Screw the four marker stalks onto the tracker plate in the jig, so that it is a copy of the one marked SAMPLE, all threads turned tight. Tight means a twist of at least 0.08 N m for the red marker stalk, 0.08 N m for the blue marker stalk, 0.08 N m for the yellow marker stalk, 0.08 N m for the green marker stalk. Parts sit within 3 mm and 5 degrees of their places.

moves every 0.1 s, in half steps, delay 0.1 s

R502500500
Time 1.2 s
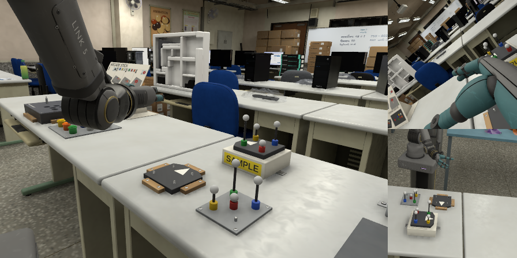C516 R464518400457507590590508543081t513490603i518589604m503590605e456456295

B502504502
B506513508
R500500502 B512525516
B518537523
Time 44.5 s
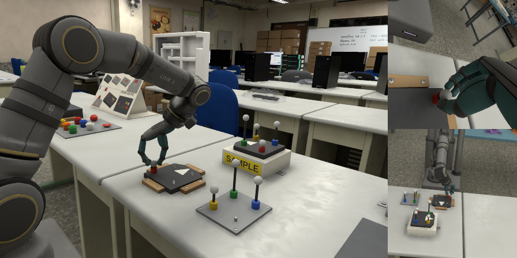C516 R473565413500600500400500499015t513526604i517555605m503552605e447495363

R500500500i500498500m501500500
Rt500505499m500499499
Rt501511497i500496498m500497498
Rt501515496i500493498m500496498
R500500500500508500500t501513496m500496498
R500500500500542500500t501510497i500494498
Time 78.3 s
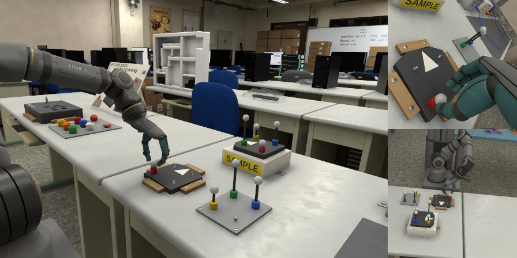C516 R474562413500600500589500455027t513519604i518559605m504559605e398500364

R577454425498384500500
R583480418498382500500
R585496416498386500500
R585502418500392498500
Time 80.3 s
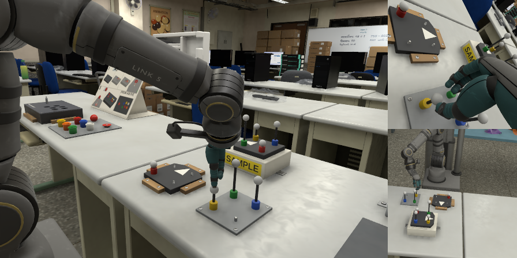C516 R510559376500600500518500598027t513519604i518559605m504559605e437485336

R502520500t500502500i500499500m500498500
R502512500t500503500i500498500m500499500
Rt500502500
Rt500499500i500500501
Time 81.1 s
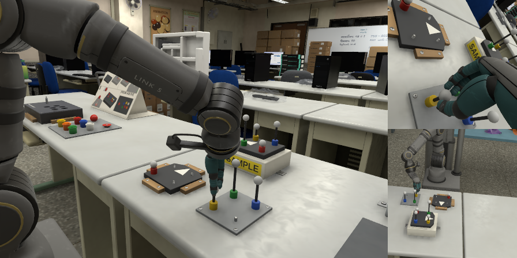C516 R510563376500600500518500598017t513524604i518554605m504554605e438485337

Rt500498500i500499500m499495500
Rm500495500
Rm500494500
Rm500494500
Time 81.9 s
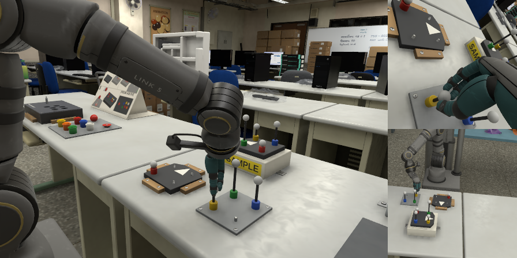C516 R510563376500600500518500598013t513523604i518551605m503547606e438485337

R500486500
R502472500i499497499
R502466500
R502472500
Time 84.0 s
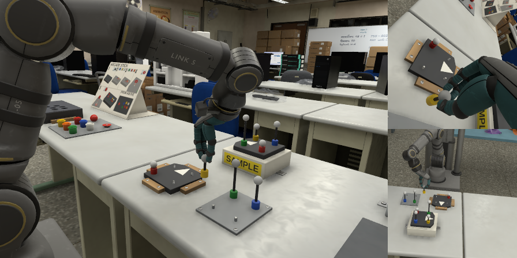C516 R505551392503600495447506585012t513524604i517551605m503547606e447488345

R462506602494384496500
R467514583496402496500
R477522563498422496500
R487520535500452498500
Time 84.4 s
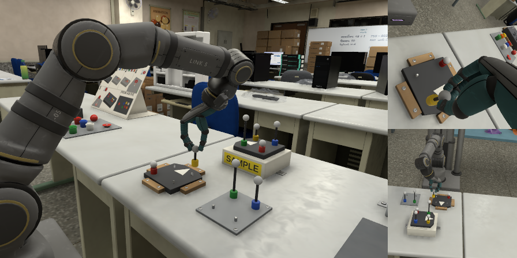C516 R499552408509599495407510536012t513524604i517551605m503547606e456496359

R495512516t499505499
hold
hold
hold
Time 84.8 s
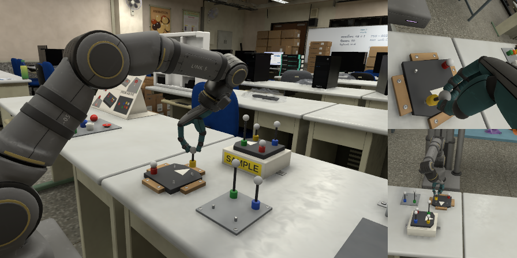C516 R498554412510599496403510522012t512524604i517551605m503547606e458500363

R498510500
R498518500
R498522500
R500520500
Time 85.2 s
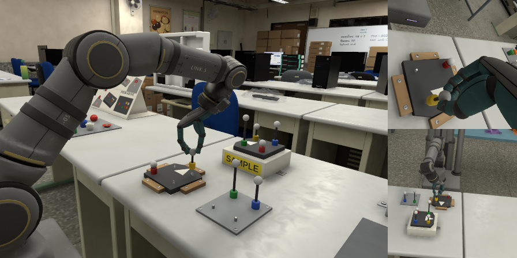C516 R498556412510599496403510522012t512524604i517551605m503547606e458500363

R500514500
R500510500
R500508500
R500508500
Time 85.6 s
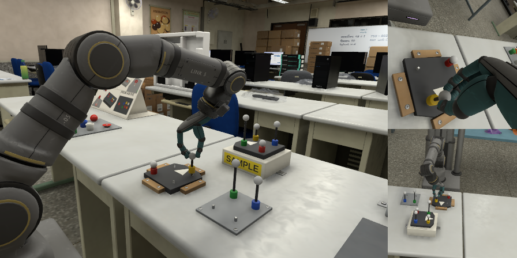C516 R497559412510599496403510522012t512524604i517551605m503547606e458500363

hold
R502502498
hold
hold
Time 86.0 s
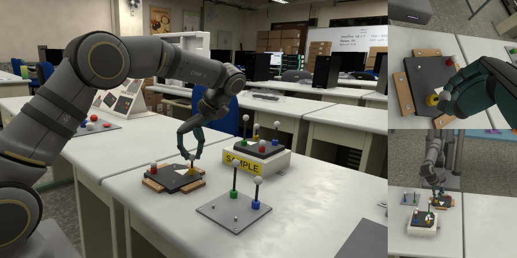C516 R497560412510599496403511522012t512524604i517551605m503547606e458500363

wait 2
R500500500
R500502500
R500504500
R500504500
R500504500
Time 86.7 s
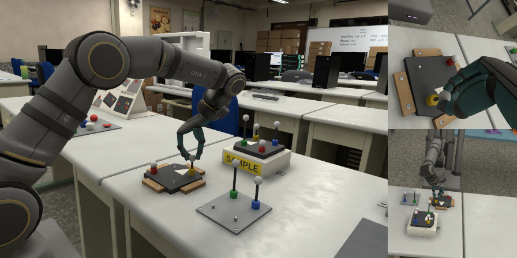C516 R497560412510599496403511522012t512524604i517551605m503547606e458500363

hold
hold
R502500500505500512500t501507498
R504500498507500520500t501511497i500494498m501496498
R504500498507500520500t502515496i500492498
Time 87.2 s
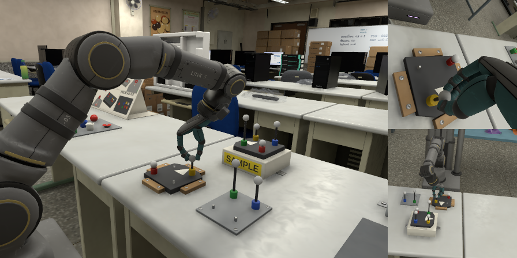C516 R497560412509600497403509522012t512524604i517550605m503546606e459500363

R502500500505506512500m501495497
R500502500502546506500i500491497
R500502502500590502500m500494497
R500500502500624500500
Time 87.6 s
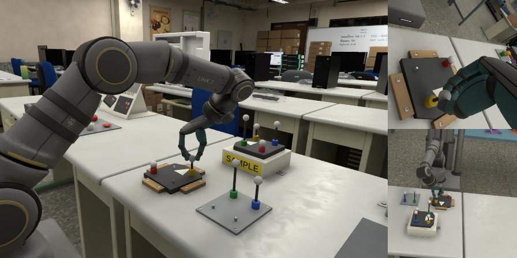C516 R498560412501600500404501528011t512525604i518550606m504546605e461501362

R502500502502640500500
R502500502502646500500
R502500500502646502500
R504500500502646502500
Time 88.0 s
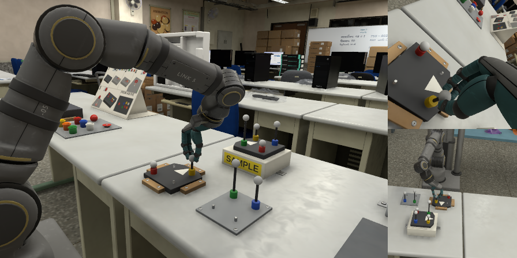C516 R498561412501600499449501586011t511524604i518549605m503546605e450491352

R504502498500644500500
R502500498502628500500t505515496i499493498m500496498
R502500500502608498500
R502500500502594498500
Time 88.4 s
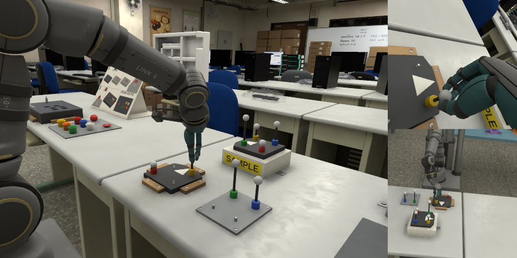C516 R498561412499600498527502596010t511525604i518550605m503546605e437486342

R502502502502588498500t504513496i499491497
R502502502502586498500
R502502502502586498500
R502502502500590498500
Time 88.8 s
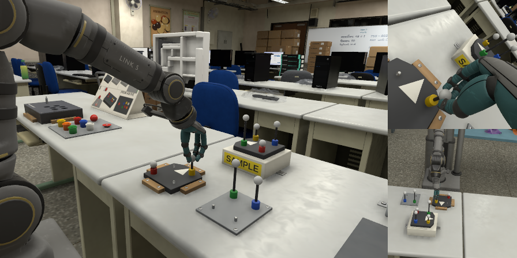C516 R498561412499600499572502569010t512526604i518551606m503546605e432485339

R504500502500608498500
R504500502500628496500
R504500500500640494500
R504500500498646494500
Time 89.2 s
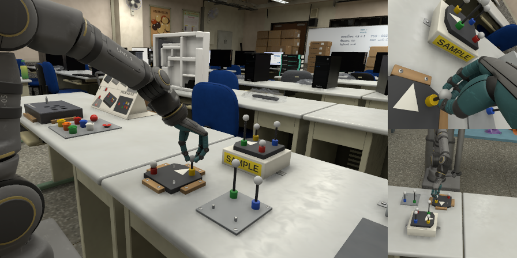C516 R498561411497600500598503518010t512526604i518551606m503546605e434486343

R504500498498646496500
R502502498498648498500
R500502496498648498500
R498502498498634498500t502509498i499494498m500498499
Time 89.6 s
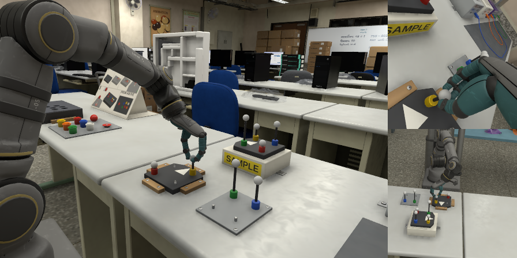C516 R499561411499600501579501439010t512525604i518550606m503546605e441491358

R500502498496590500500t501502500i500499500m500499500
R500500498496546500500t500499500i500501500m500501500
Rt500499500i500502500m500502500
Rt500499500i500502500m500503500
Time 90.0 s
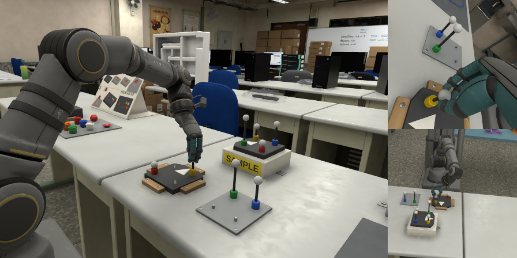C516 R498561411500600500532500405012t512524605i518551606m503546605e447498369

R502500500500502500500t500498500i500503500m500503500
Rt501494500i500507500m500510500
Rt501493500m500511500
Rt501496500
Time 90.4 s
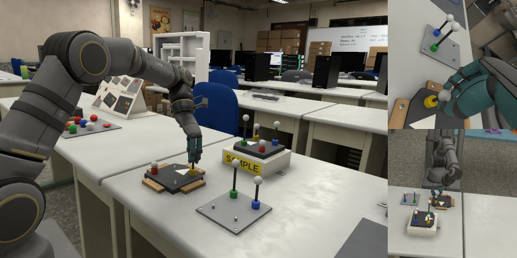C516 R498561411500600500530500405019t512521605i518555606m503550605e448499370

Rt500501500
R500500498500486500500
R502500500500444500500i499500500m501500500
R504498500500400500500
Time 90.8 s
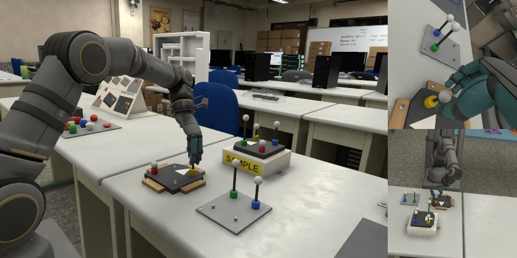C516 R498561411500600500531500405028t513518605i518559606m503559605e447499370

R502498502500370500500
R502498502500360500500
R500498502500356500500
R500498502500356500500
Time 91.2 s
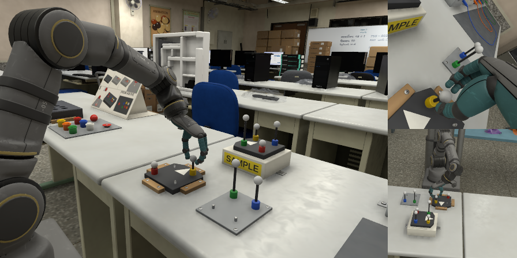C516 R499561411500600500582500442027t513519605i517559606m504559605e441491358

R498498502502356500500
R498500502502362500500
R500498502502380500500
R502498500502398498500
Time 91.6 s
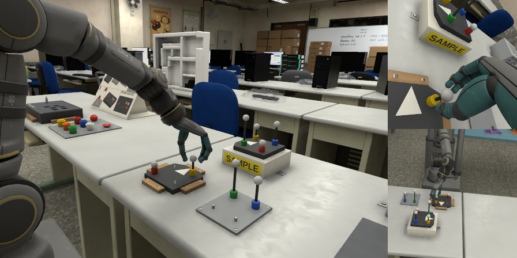C516 R498561412499600499598502521027t513519605i517559606m504559605e434486343

R504496500502410498500
R504498500502414500500
R506496502502416500500
R504496502502414500500
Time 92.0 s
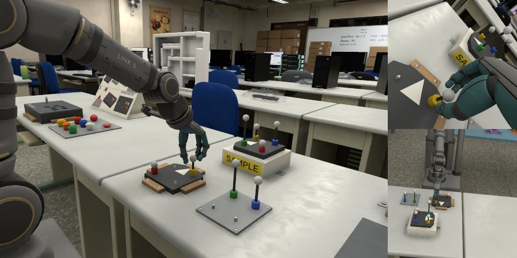C516 R498561412499600498571502570027t513519605i517559606m504559605e432485339

R502498502502406500500
R500498504504388500500
R500498504504370500500
R498496504504358500500
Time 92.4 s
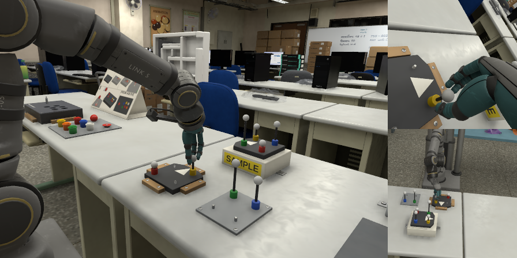C516 R498561412500600498526502597027t513519605i517559606m504559605e437486342

R498498500504354502500
R498498498502354502500
R498500496500354502500
R500502496498354502500
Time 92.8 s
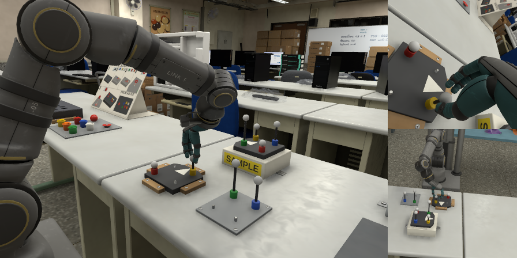C516 R498561413501600500448501585027t513519605i517559606m504559605e450491352

R500502494498370502500
R500502496498414502500
R500500496
hold
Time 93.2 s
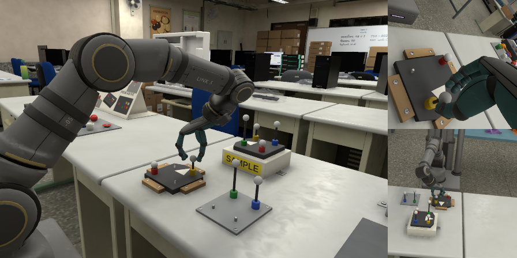C516 R498561412500600500404500528027t513519605i517559606m504559605e461501362

hold
hold
R506498500t500502500i500497500m500499500
R510496500t500504499i500496499
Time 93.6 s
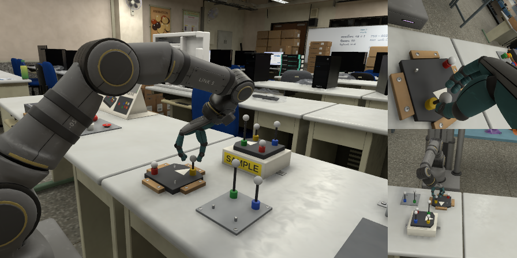C516 R497561412500600500402500522027t513519605i517559606m504559605e462502363

R510496500t500508498i500494498m500498499
R506498500t500505500i500495500m500496500
Rm500496500
Rt500496501i500502501m500496501
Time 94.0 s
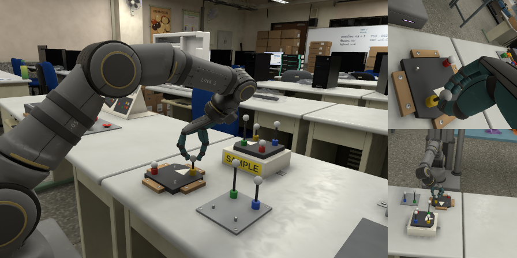C516 R499560412500600500402500522017t513525604i517554605m504556605e463503363

Rm500496500
Rt500497500m500495500
Rm500495500
Ri500501500m500495500
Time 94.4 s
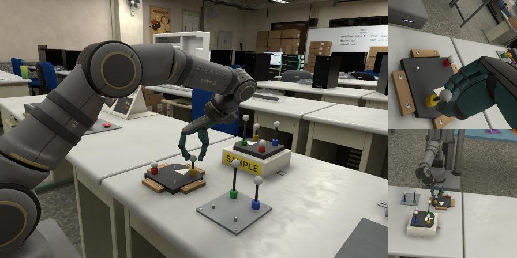C516 R499560412500600500402500522019t513522605i517556606m504551605e463503363

Rt500504499i500497499m500499499
Rt501509498i500493498m500499498
Rt501514497i500490498m500497498
Rt501512497i500492498
Rt500506499i500495499m500497499
R500500500500506500500
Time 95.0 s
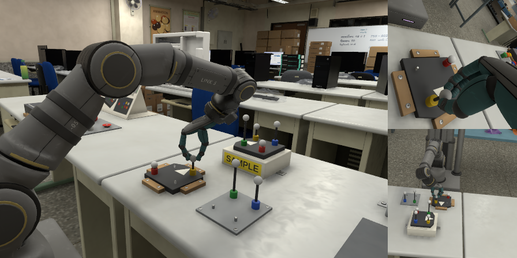C516 R499560412500600500402500522012t513527604i518553605m504550605e463503363

R500500500500546500500
R502500500500590500500t501508498i499494498m500496499
R500500500502624500500
R500500500502640500500
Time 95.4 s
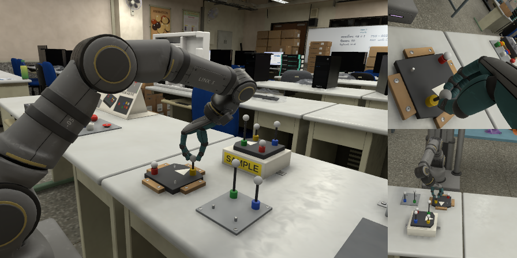C516 R499560412501600499409501542012t512526604i518552605m504550605e461500360

R500500500502644500500t501510497i500493498
R502500500502646502500t501511497
R502500500500644502500t502513496i500492498m500496498
R502500498500642500500
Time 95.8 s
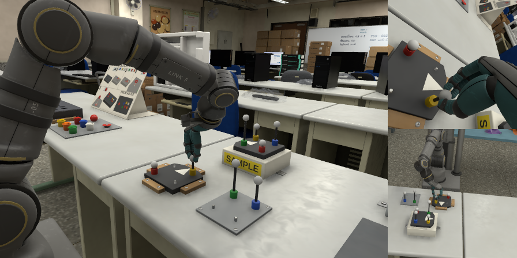C516 R499561412500600499468501595012t512526604i518551605m503549605e447489349

R502500498500626500500
R500500500502608498500i499492497
R500500502502592498500
R500500504502586498500
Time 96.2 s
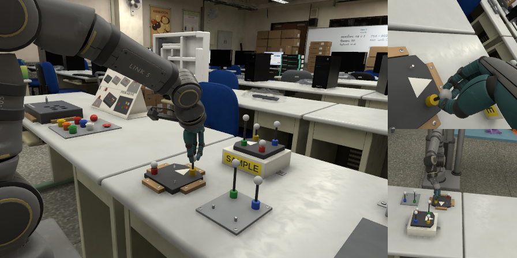C516 R499561412499600499542502591011t512527604i518552605m503549605e435485340

R500500504502584498500
R502500504500584498500
R502500504500590498500
R504500502498610498500
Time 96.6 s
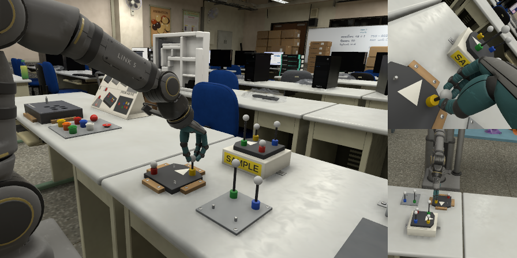C516 R498561412498600500580501560011t512527604i518552605m503549605e432485339

R506500502498628496500
R508498502498640496500
R508498502498646494500
R506500500498646496500e543540608
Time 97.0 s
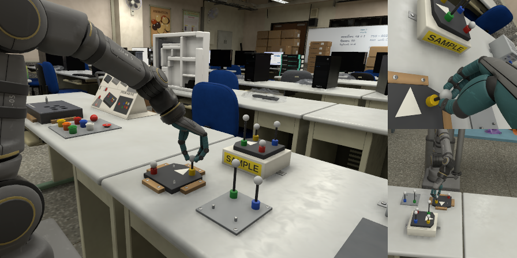C516 R498561412498600500600502498011t512527604i518552605m503549605e436486346

R504500500496648496500
R504500500496646498500t505512497
R502500500496632500500t503508498i499495498m500498499
R502500500496590500500t501502500i500499500m500499500
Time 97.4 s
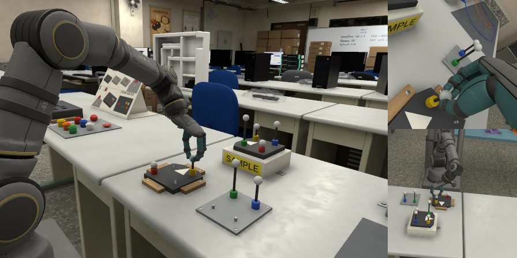C516 R499561412500600501565501424011t511526604i518551605m503549605e443493363

Rt500499500i500501500m500501500
Rt500499500i500501500m500501500
Rt501498500i500502500m500502500
Rt501498500i500503500m500503500
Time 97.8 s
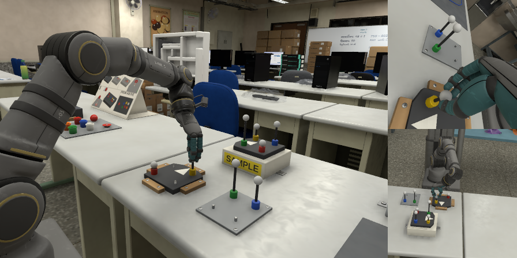C516 R499561412500600500531500405014t510525604i518553605m503550605e447499371

R502500500t501494500i500506500m500509500
Rt501495500i500505500
Rt501497500
Rm501502500
